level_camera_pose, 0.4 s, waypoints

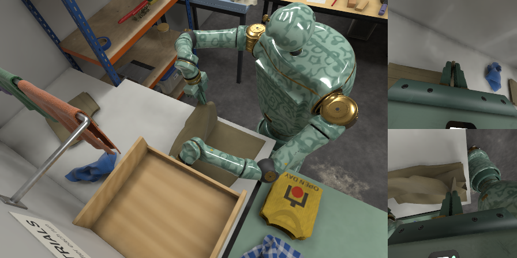R -56 769 617, 21 97 -12, 53 -1 85, 3. L -231 865 269, -66 55 -51, -73 -34 58, 8. Base. Camera 999, -11 85 52, 99 12 0
R486692404521597488553499585003 L442716317434555449427466558008 B500500500

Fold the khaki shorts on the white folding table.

R497694398517598491553499585002 L446717315432557454428460557007
